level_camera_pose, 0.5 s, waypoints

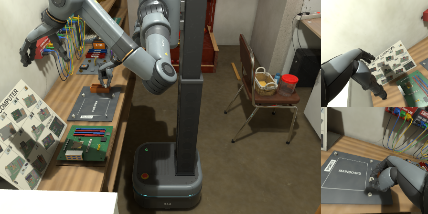R -299 771 1246, -3 97 -26, -93 7 37, 0, tips 17 35 124, 25 59 125, 6 44 68, -13 41 60. L -370 399 802, 0 100 0, 100 0 0, 96, tips 17 13 122, 29 -106 123, 6 -107 125, -18 -107 121. Base. Camera 872, 0 60 80, 100 0 0
R425693562497597474407507537000t500500500i500500500m500500500r500500500 L407600450500600500600500500096t500500500i500500500m500500500r500500500 B500500500

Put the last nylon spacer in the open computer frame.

R430693530503597474401507512000t500506498i500495498r500500501
